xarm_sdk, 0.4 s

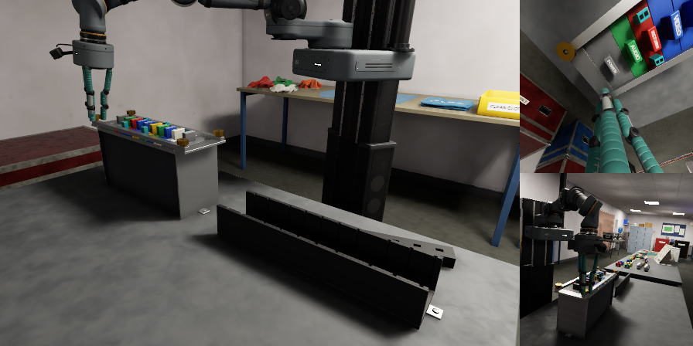R 764 -97 210, 12 -5 -99, -63 76 -12, 25. Base. Camera 668 967 408, -34 -87 -36, -93 36 2
arm.set_servo_cartesian([764.3, -96.5, 209.5, -173.2, 3.3, -139.9])
arm.set_gripper_position(163)
base.move(0.0, 0.0, 0.0)

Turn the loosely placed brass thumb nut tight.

arm.set_servo_cartesian([764.4, -96.5, 209.5, -178.0, 7.3, -189.2])
arm.set_gripper_position(230)
